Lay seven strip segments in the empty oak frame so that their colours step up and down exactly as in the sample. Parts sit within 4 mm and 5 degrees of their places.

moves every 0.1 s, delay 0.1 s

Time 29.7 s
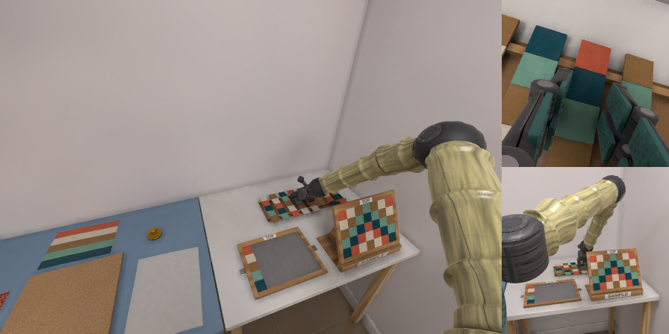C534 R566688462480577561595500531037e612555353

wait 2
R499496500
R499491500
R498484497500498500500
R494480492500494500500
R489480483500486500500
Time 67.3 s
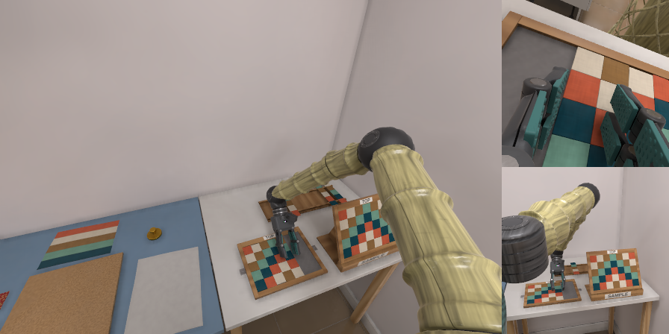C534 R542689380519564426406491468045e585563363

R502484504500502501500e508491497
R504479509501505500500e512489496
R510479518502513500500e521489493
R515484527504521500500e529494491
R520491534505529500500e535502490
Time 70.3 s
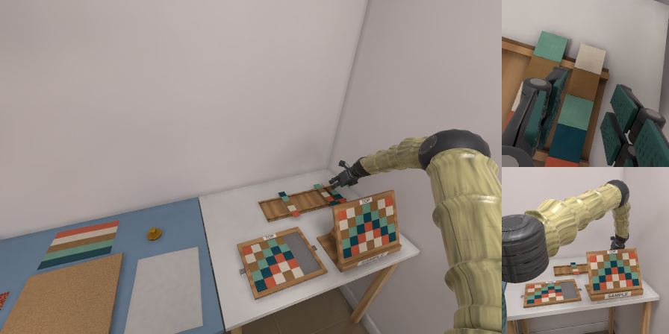C534 R621679478482583553595500532045e615559352

hold
hold
hold
R497509502
R496517504
R496519505
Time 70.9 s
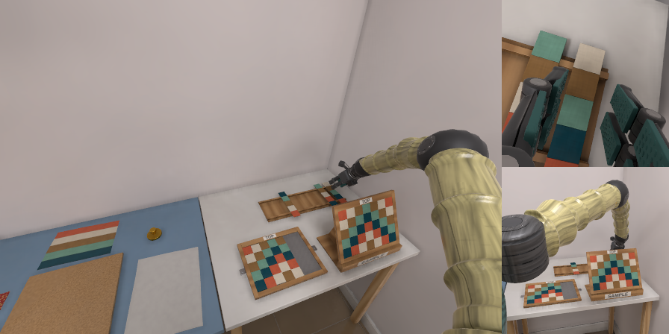C534 R621680479483583553595500531045e615561353

R498515505
R498511503
R498507501
R499503501
hold
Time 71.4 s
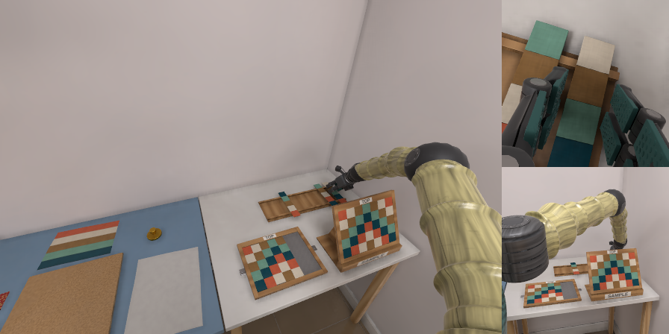C534 R620688481483583553595500531045e612569354

hold
R500499500501500500487
hold
hold
hold
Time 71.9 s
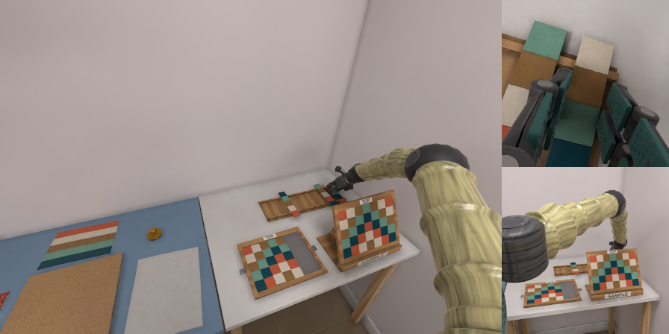C534 R620689481483582554595500531037e613570354

hold
R499499499500500500493
R499499499500500500504
hold
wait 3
R500495500
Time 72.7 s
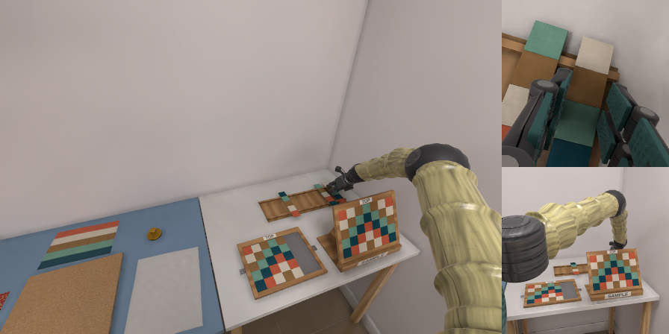C534 R620689481483582554595500531037e613569354

R499490500
R493483499
R484479497
R468480494
R452484492
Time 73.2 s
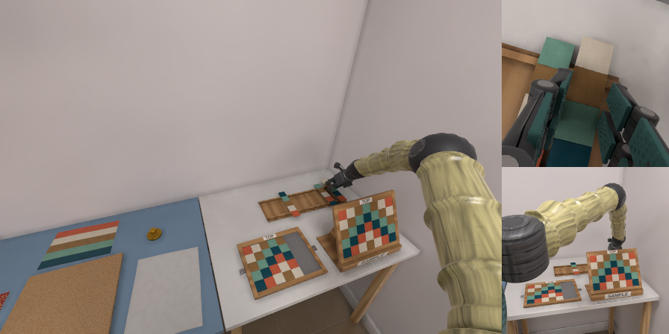C534 R615682480483582554595500531037e612563354

R440491490
R435497487499500500500
R436499484
R439499482
R444499479
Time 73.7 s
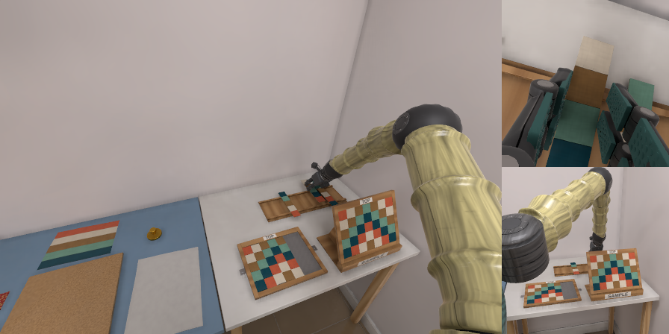C534 R582679473483583554595500531037e598547356

R448500475
R453500472
R459500468
R465500464
R471500459
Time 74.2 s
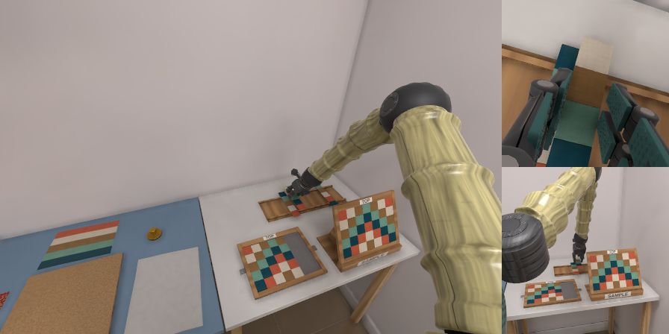C534 R556679458483583554595500531037e587536356

R477500455500499501500e508484492
R483500451499499501500e512485491
R489500447e519486489
R494501443e522488488
R499501440e527492487
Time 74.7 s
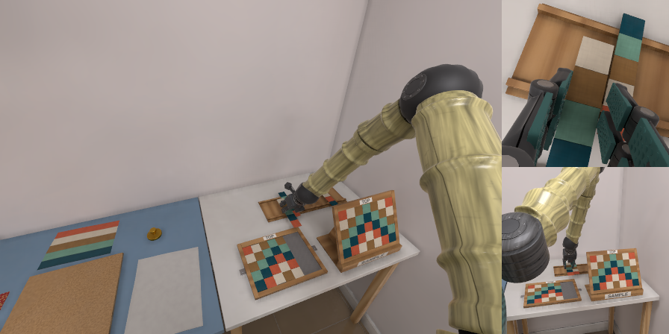C534 R547679428482583554595500532037e594526350

R502503437e531495486
R506506435e536499486
R508509435499499501500e535505488
R509509442
R508509452
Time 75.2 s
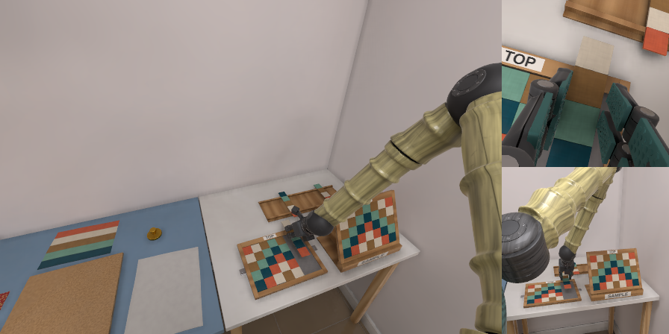C534 R550682394481582553595501532037e612527343

R505507469
R502504485
R500502495
R500500499
hold
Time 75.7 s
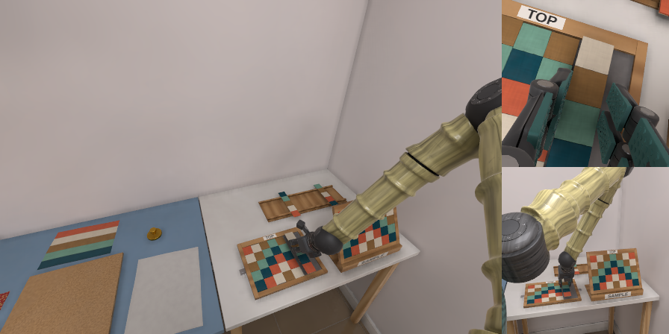C534 R551684384481583553595501532037e618529341

hold
hold
hold
R500504501498500501500
R500508502496500503500
R500510504496499503500
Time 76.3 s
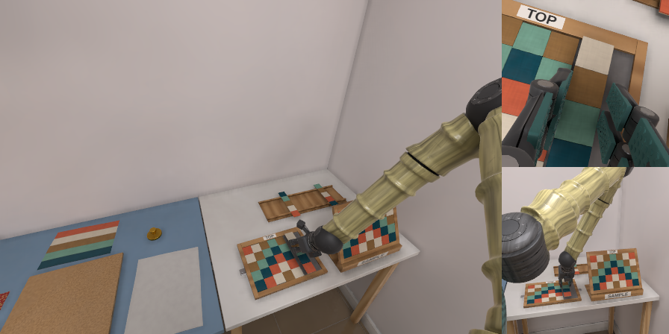C534 R552684385480583552595502532037e618530341

R499510504496499503500
R499508503
R499505502e499504502
R498502503501500500500e499503502
R498501504501500501500e501504501
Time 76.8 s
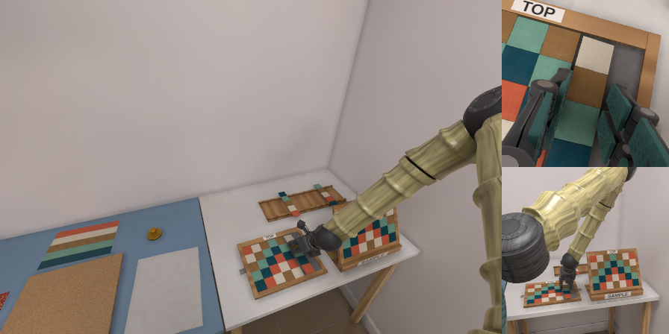C534 R551689387477585547594508533037e619533342

R499501503502501501500
R500502500503501501510
R500501500503500501508
hold
hold
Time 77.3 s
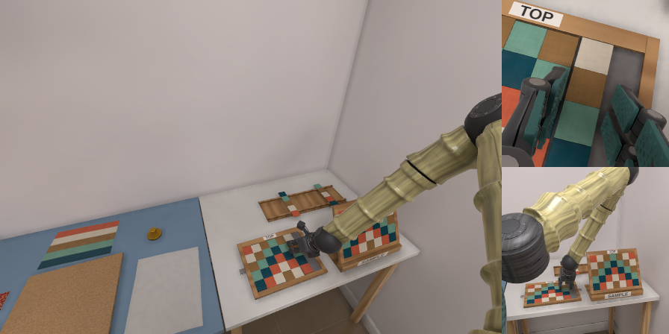C534 R551690388476583550594508533047e622537342

hold
R498500498
R497501498
R495500498
R494500498
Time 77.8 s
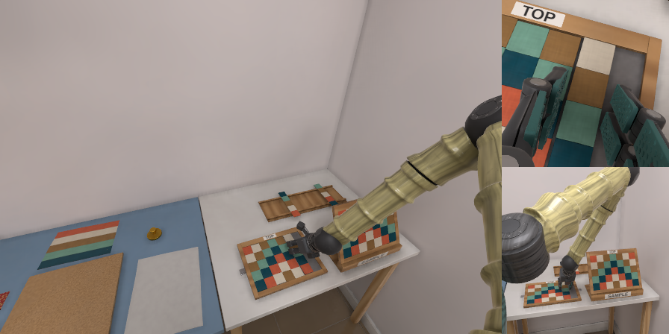C534 R550690387475583551594508533046e622537342

R496500498
hold
hold
R501499500
R502498500
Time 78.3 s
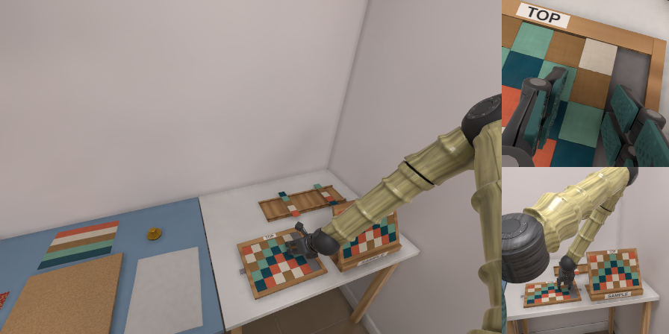C534 R549690387475583551594508533046e621537342

R502494501
R501490501
R498485506
R494480515
R489480531501501499500
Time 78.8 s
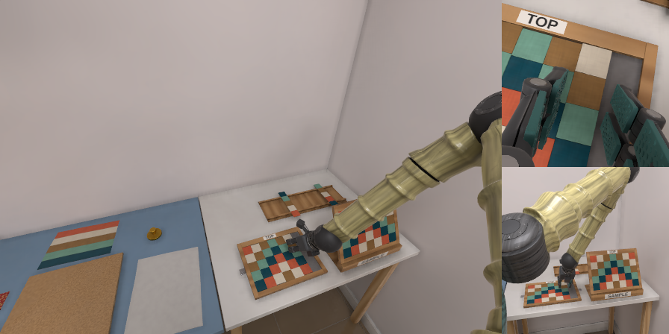C534 R550686388475583551594508533045e621533341

R486484546502501499500e468484510
R487490558503500499500e465493514
R490496563504500498500
R497499564504501498500
R504499563504501499500
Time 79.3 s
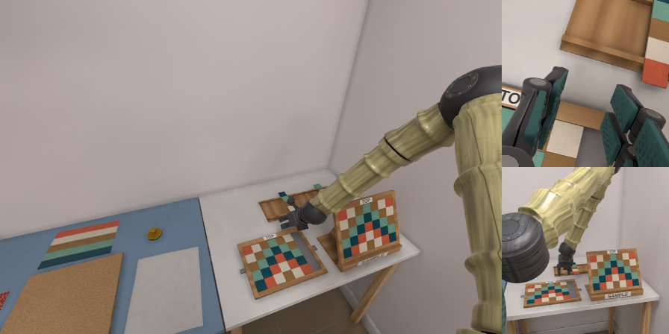C534 R544679414477581554594505532045e606528346

R512499562504501499500
R518500561504501499500e490516510
R521501554504501499500
R520501544504500499500
R515500528
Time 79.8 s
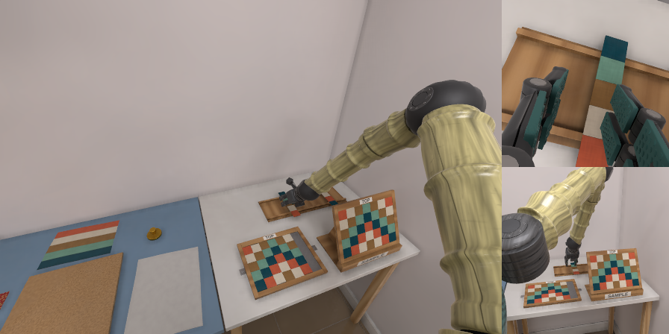C534 R550679447479578559595502531045e598535352

R509500514501501499500
R503500504501501499500
R500500500
hold
hold
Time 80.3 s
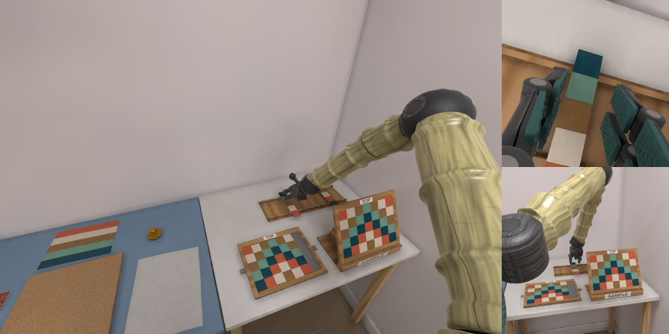C534 R554679455480577561595500531045e598539354

hold
hold
R498508502
R497517504
R497519505
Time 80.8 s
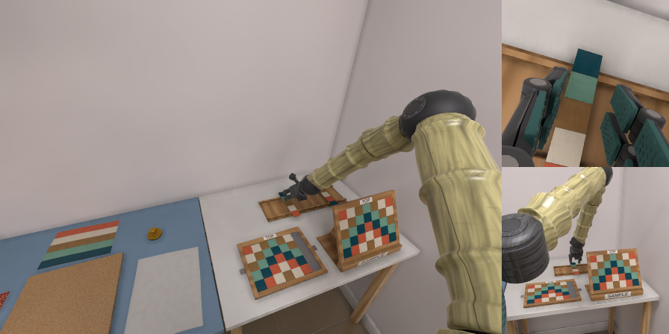C534 R554680456480577561595500531045e598540354

R498515505
R498511503
R498508502
R499504501
hold
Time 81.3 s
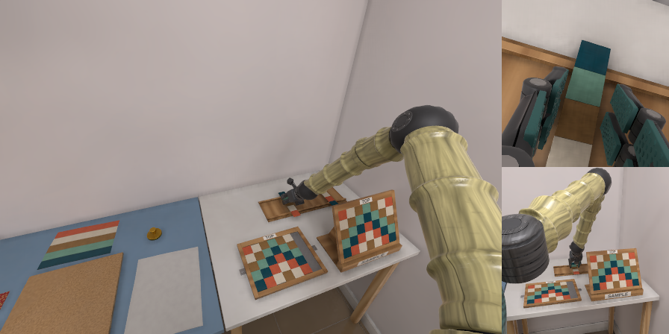C534 R552688458480577561595500531045e597548357

hold
R500499500500500500487
hold
hold
hold
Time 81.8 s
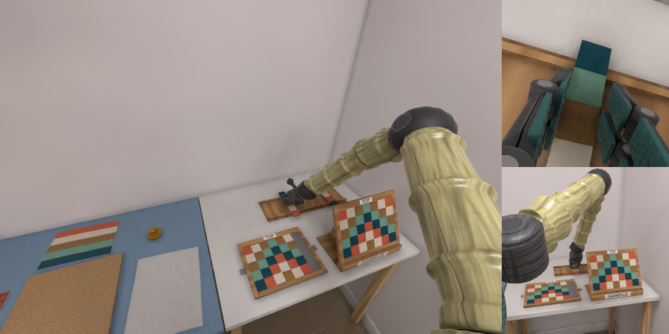C534 R553688458480577561595500531037e597549357

hold
R500500499500500500493
R500500499500500500504
hold
hold
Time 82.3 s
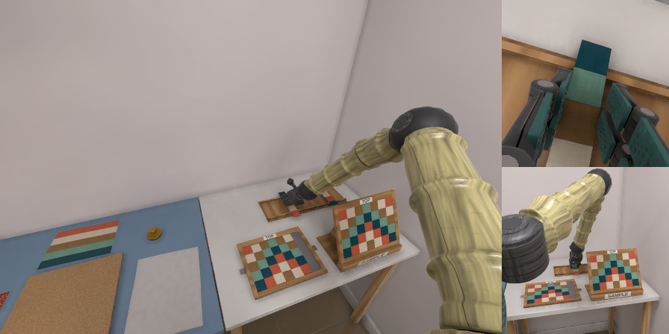C534 R553688458480577561595500531037e597549357

R499500500
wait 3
R500495500
R500490499
R499484497500498500500
R497480494500494500500
R495481487500486500500
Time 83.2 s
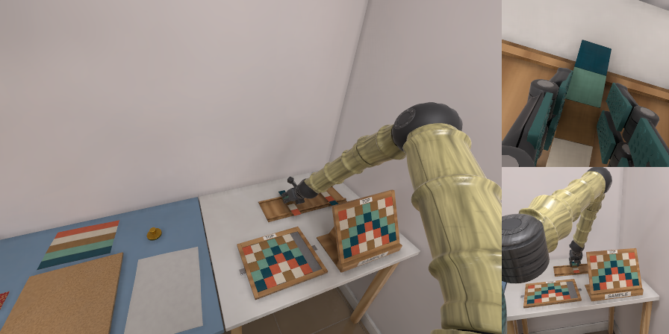C534 R552685457480577561595500532037e598545356

R493485480499477500500
R492492474499469500500
R492498470499463501500
R492501469499460501500e552532481
R494500469499460501500e540534486
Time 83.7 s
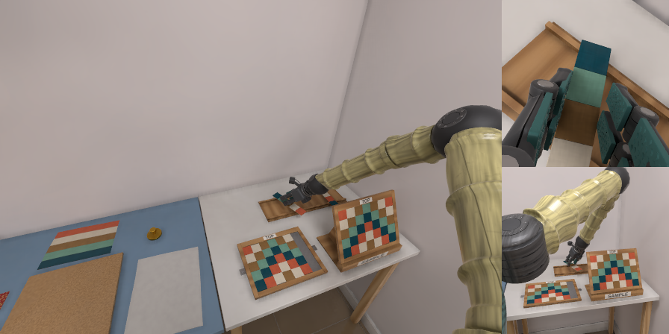C534 R549678446456577545571499571037e618547348

R495500469499460501500e528529489
R496500469499460501500e516527495
R498500470499460500500e506522500
R500500470499460500500
R502500470499460500500
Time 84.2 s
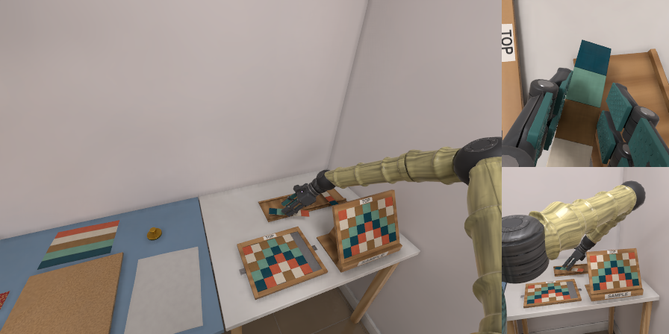C534 R547678429437577503504499600037e630561343

R504500469499460500500
R506499470499460500500e484508511
R508499471498460500500e481507512
R510500471498460500500e478503513
R511500472499460500500e478498512
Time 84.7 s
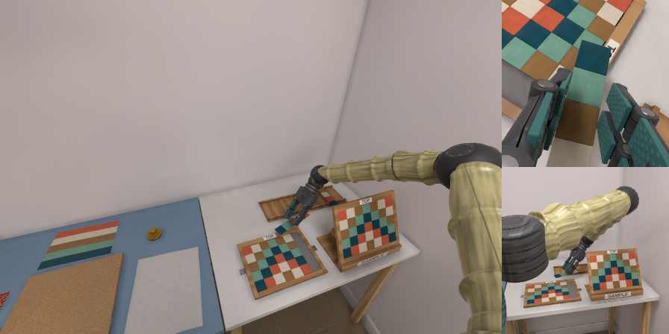C534 R550678413451577459435499576037e624566348

R512500472499460499500e479497511
R514501473499460499500e480496510
R515504473499460499500e482494508
R516506475499461499500e483492507
R514507478499465499500e486492505
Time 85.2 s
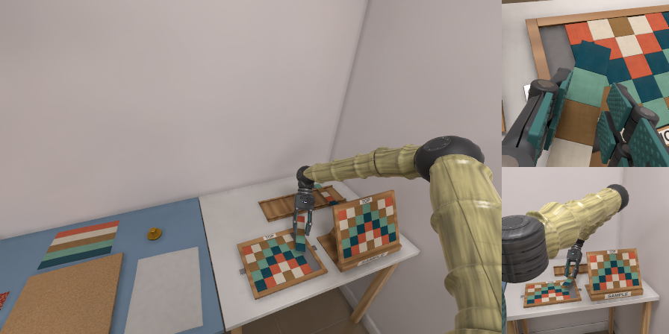C534 R557679398492577437401500512037e615563352

R512506483499472499500
R507505489500482500500
R503503494500490500500
hold
R500500499
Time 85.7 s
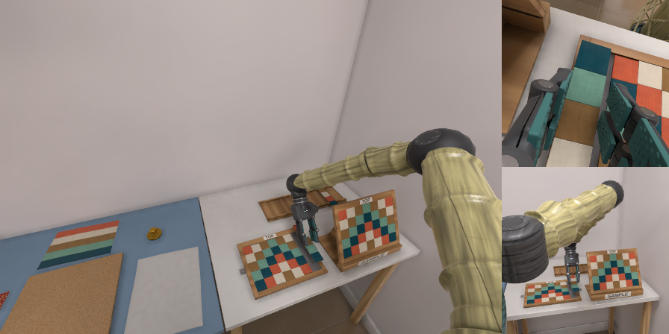C534 R563682390520577439405500468037e610560354

hold
hold
R500504498503500496500
R499509496505499493500
R499511495505499492500
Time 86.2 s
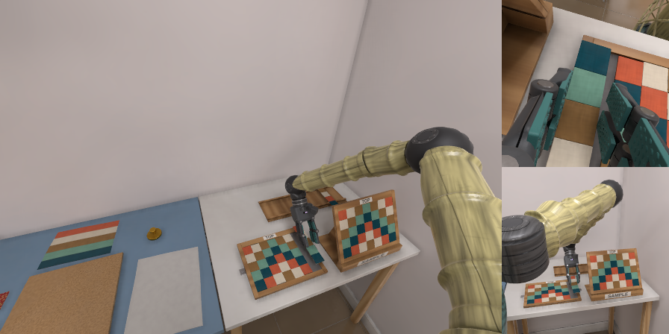C534 R563684389524577441405505468037e609559354

R499510496505500492500
R500507496503500495500
R501504496e501502500
R501502496
R501501496499500500500
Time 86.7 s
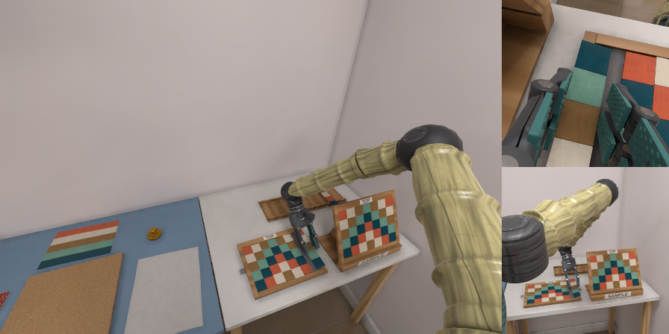C534 R563688387531578446407515468037e605559356

hold
R499501499498501499510
R500500500499501499508
R500500500
hold
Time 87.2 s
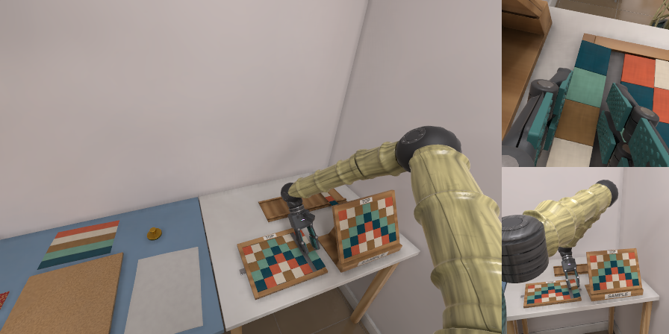C534 R563688386531577444406515468037e605559356

hold
hold
hold
hold
R500500500499500501500
R501499501496500508500
